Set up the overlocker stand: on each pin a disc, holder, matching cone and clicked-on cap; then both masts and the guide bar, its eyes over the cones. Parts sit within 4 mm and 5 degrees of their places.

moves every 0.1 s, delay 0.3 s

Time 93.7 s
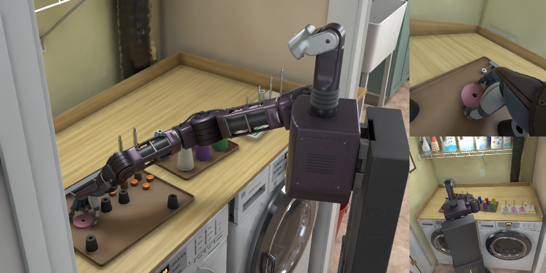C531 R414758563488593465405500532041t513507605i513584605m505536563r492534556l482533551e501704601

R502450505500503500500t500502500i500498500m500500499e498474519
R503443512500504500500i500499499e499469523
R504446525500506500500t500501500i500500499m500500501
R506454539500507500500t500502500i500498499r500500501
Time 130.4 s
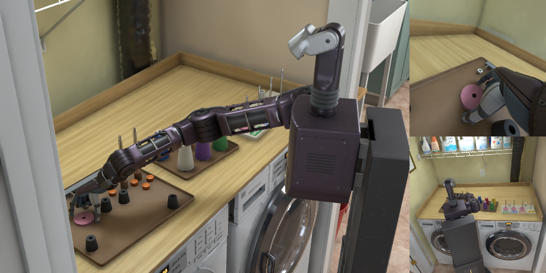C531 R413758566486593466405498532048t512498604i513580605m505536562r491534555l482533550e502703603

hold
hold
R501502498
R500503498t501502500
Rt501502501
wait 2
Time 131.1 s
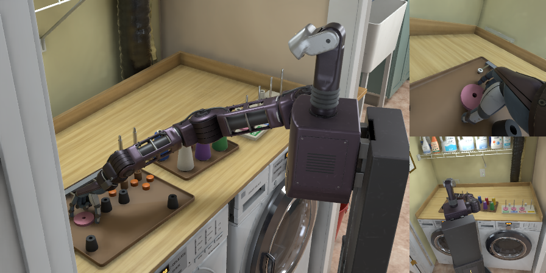C531 R413758566486593465405498532048t512498604i513580605m505536562r491534555l482533550e502703602

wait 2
R501501497t500505500i500494500
R501500497t500504500
R500499498t500504500i500494500
Rt501505500i500494500
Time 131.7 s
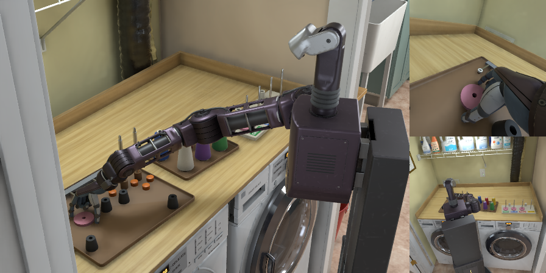C531 R413758566487593465405498532047t512498605i513579605m505536562r491534555l482533550e502703602

Ri500494500
Rt500505500i500494500
Rt500505500i500494500
Rt500504500i500496500
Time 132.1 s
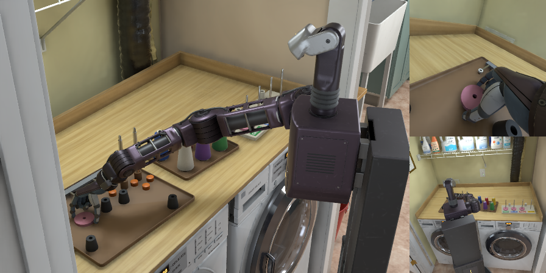C531 R413758566486593466405498532039t513502604i513570605m505536562r491534555l482533550e502703602

Rt500510501i500491500m500500498r500500498l500501499
Rt500516500i501486498m500500497l501500498
Ri501485498r500500497
Rt501517499i502485498m500500497l501500498
Rm500500497r500500498l501500498
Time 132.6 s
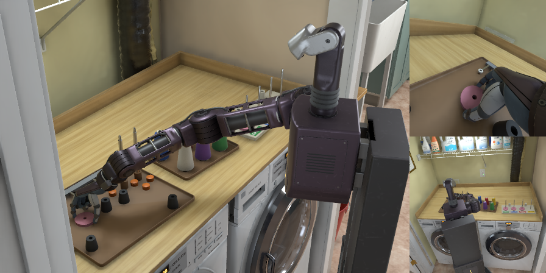C531 R413758566486593466405498532036t513503605i512568605m505536561r491534554l482533549e502703602

Rt500517499r500500498
Ri501485498m500500497r500500498l500500498
hold
Rm500500497r500500498l500500498
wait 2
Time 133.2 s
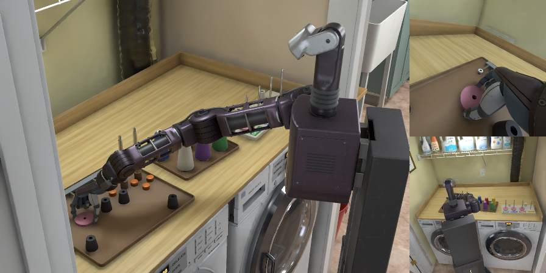C531 R413758566486593466405498532035t513504605i513568605m505536555r492534550l482533545e502703602

R501497499m500501499r500501498l500501499e499494502
R501493499e498493503
R501483499
R502474499
R502460505500502500500
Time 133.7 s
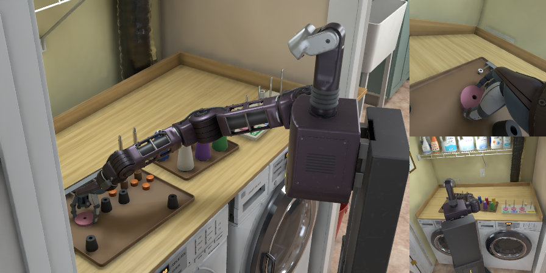C531 R413757566486593466405498532036t513504605i513568605m505537553r492534548l482533544e501703602

R503451512500504500500
R504449525500507500500
R507454536500508500500e507475533
R508462548500509500500e512479537
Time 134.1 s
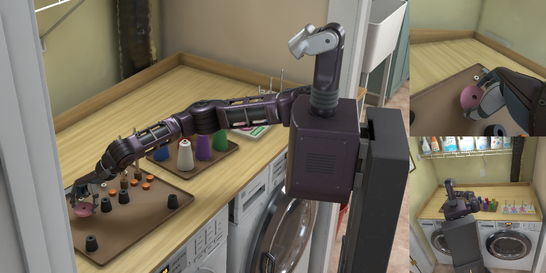C531 R413744568485593466406497534036t512504605i513568605m505537553r492535548l482534544e501696609

R509469553500508500500e513480536
R509472555500508500500e517485535
R509472556500509500500e517485532
R511473556500510499500
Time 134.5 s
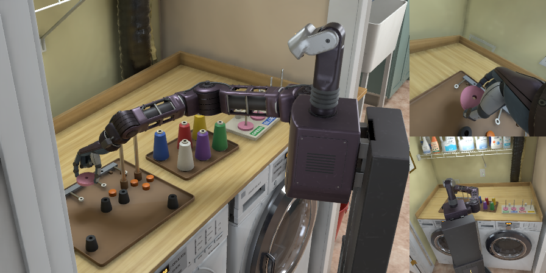C531 R416729585481593468410497544036t512504605i513568605m505537553r492535548l482534544e505688622

R512474556500510499500
R514476555500509500500
R516477555500509500500
R520479556501509500500
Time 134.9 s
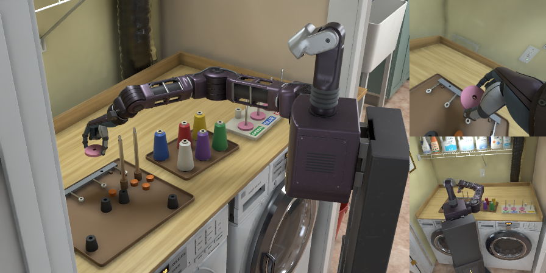C531 R419719606478593470417498555036t512504605i513568605m505537553r492535548l482534544e511682633

R524482555501509500500
R528484554500508500500e530491528
R531486554500508500500e533491526
R534488552500509500500
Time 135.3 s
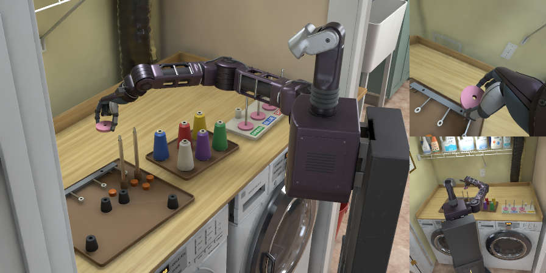C531 R425712628474593473423497564036t512504605i513568605m505537553r492535548l482534544e520680643

R537492550501510500500
R540494548500512500500
R543497547500514500500
R545499544500516500500
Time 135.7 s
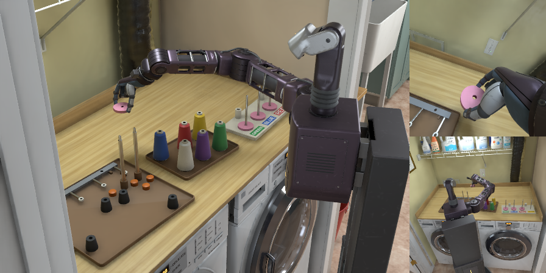C531 R437707648471593476431497573036t512504605i513568605m505537553r492535548l482534544e533677653

R547501542500516499500
R549504539500516499500
R551506537500517499500
R552508535500517500500
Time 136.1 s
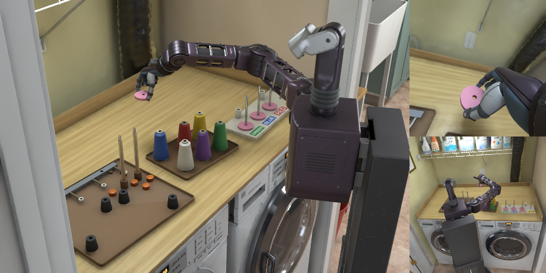C531 R451707664467593481444497583036t512504605i513568605m505537553r492535548l482534544e544678659

R553509534500517500500
R552509534500516500500
R552508534500516500500
R553508534500515499500
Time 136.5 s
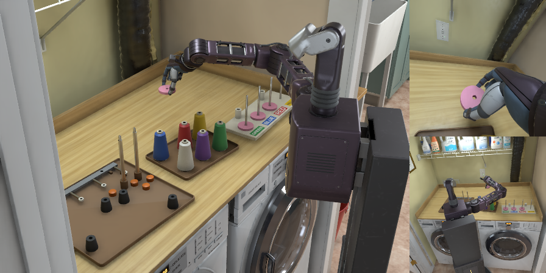C531 R472710680464593489466498594036t512504605i513568605m505537553r492535548l482534544e564679664

R552507533500515499500
R552506533500514499500
R552505533500513500500
R553505534500511500500e537499494
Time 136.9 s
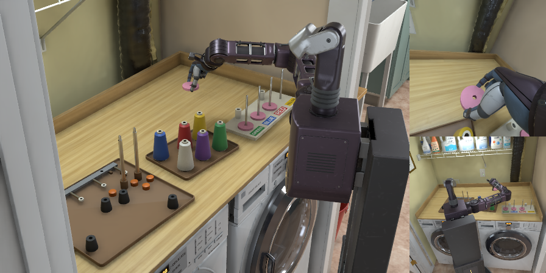C531 R492713694463593497486498599036t512504605i513568605m505537553r492535548l482534544e580678664

R553504534501510500500e535501493
R552504534500510499500
R552503534500511499500
R552503534500512499500
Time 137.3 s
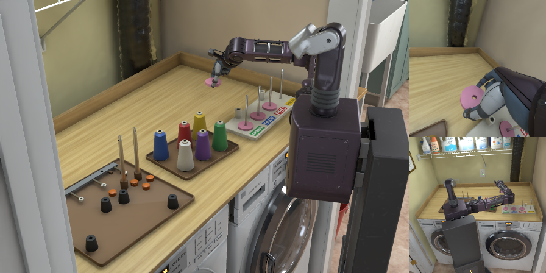C531 R509715705462593502499498600036t512504605i513568605m505537553r492535548l482534544e590677663

R552501534501514500500
R552501534501515500500
R552500534500516500500
R552500533500516500500
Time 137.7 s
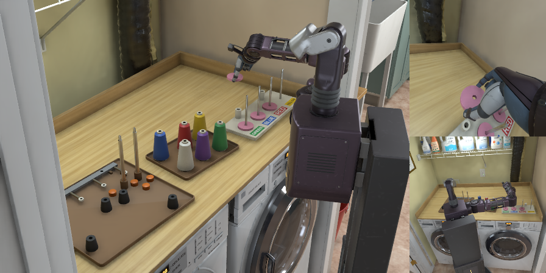C531 R529716719464593507514498599036t512504605i513568605m505537553r492535548l482534544e601676660

R552499534500516500500
R552499534501515500500e502504500
R551498534501514499500
R548498531501513499500
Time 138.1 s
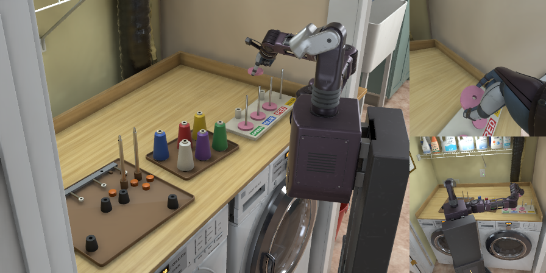C531 R551717734466593515536498593036t512504605i513568605m505537553r492535548l482534544e607675657

R543499528500511499500
R530504519500508500500
R517509511500505500500
R507508504t502516499r500501499l500501499
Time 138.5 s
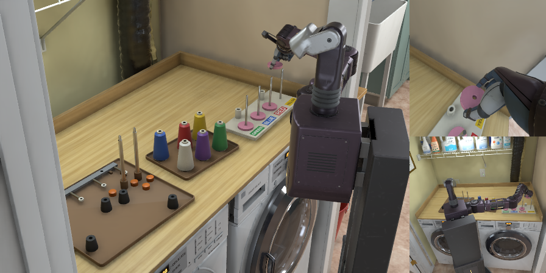C531 R570716747469593520551498586036t512504605i513568605m505537553r492535548l482534544e606676658

hold
hold
hold
hold
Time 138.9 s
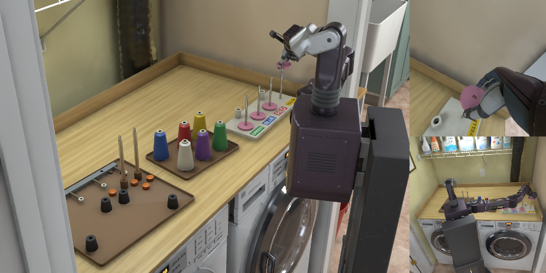C531 R575719750470593522555498584036t513504605i513568605m505537553r492535547l482535543e604677658

R498500498
R497500498
R497500498
Rt499516499r500501500
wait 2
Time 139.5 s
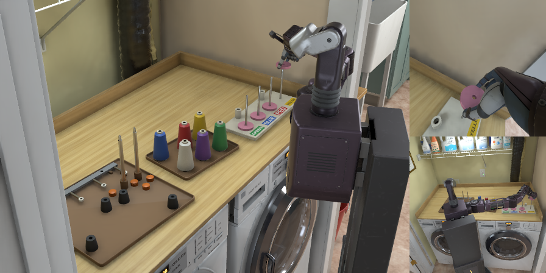C531 R574719750470593522555498584036t514504605i513568605m505537553r492535547l482535543e604677658

hold
hold
hold
hold
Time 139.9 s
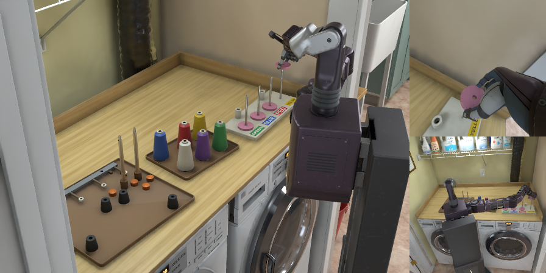C531 R574719750470593522555498584036t512504604i513568605m505537553r492536547l482535543e604677658

hold
R498503499
R498506499
R498505499
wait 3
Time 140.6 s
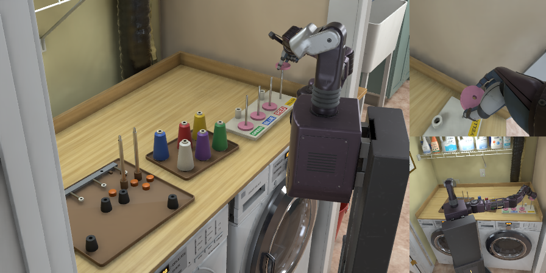C531 R574721750470593522555498584036t512504604i513568605m505537553r492536547l482535543e604677659

R499500498
R499501498
R499505498
R499509498
R499513498
R499516498
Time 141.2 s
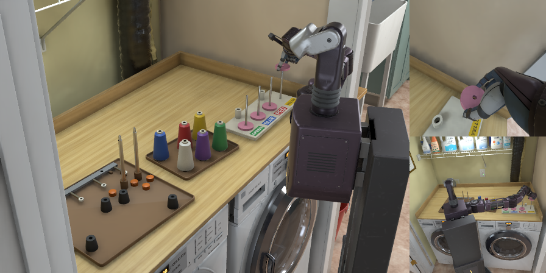C531 R574721750470593522555498584036t512504604i513568605m505537553r492536547l482535543e604677659

R499523498
R499530498
R499535498
R499536498
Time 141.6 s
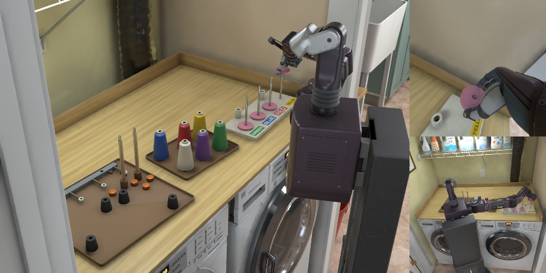C531 R574727750470593522555498584036t512504604i513568605m505537553r492536547l482535543e603678659

R498537497t501516500
R499536497
R499532497
R499525498
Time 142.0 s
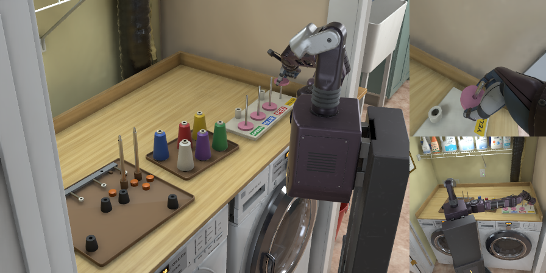C531 R574740750470593522555498584036t512504604i513568605m505537553r492536547l482535543e599680660

R499517498
R499511498
R499506497
hold
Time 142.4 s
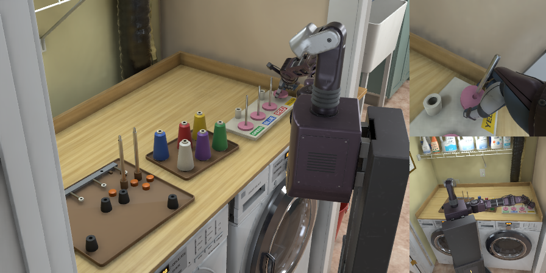C531 R574752750470593522555498584036t512505605i513568605m505537553r492536547l482535543e592682662

hold
hold
hold
Rt500508500i500492499
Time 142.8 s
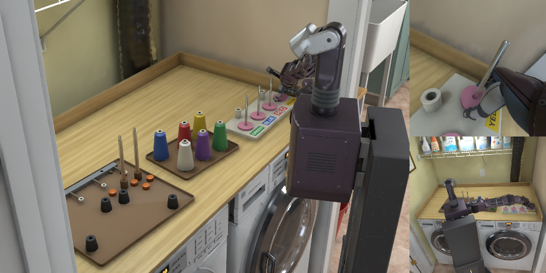C531 R574754750470593522555498584036t513505605i513568605m505537553r492536547l482535543e590683663

Rt499500500i500499500
Rt500498500i500502500
Rt500496500i500504500
Rt500489499i500514500m500499502r500500501l500500501
Rt500486498i501515500m500500505r500497503l501498502
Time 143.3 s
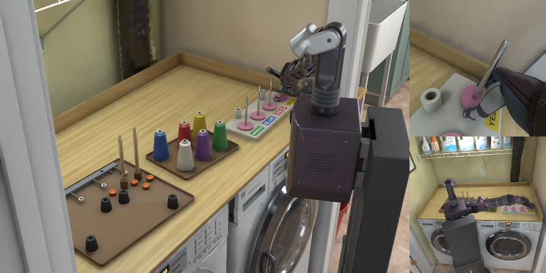C531 R574754750470593522555498584038t513503605i512570605m505537553r492536547l482535543e590683663

Ri501510500m500499506r500499504l501498504
Rt499499500i500502500m500500505r500499503l500499503
R499493497t500504501m500500504r499501504l500500502
R499482497m500500503r500499504l500501503
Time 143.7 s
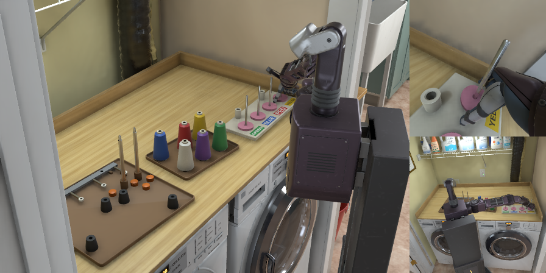C531 R574754750470593522555498584059t513490603i513585605m505537557r492534550l482533545e590683663

R499467497r500499504
R500453498l500500501
R500442498m500500501l500500501
R500437498
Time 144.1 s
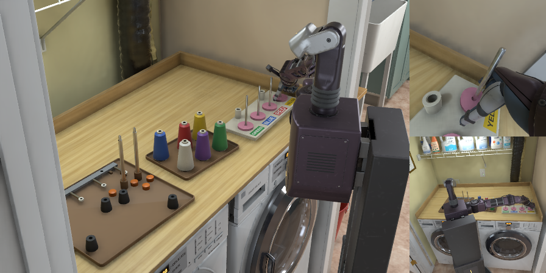C531 R573751750470593522555498584054t513493604i512584606m505536561r492534554l482533548e592682662

R496441494500497500500
R492450488500493500500
R484462477500487500500l501499501
R475473464500483500500
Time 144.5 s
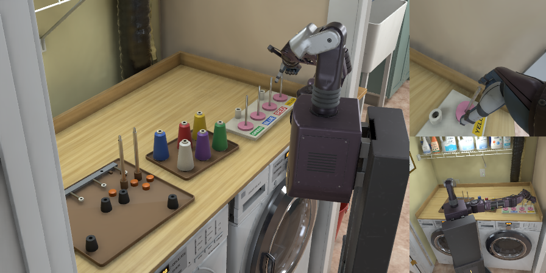C531 R574727750470593521554498584054t513494604i512583606m505536562r492534555l482534549e603677659

R468481455500480500500
R466484451500479500500
R465486451500478501500
R465488452499478501500
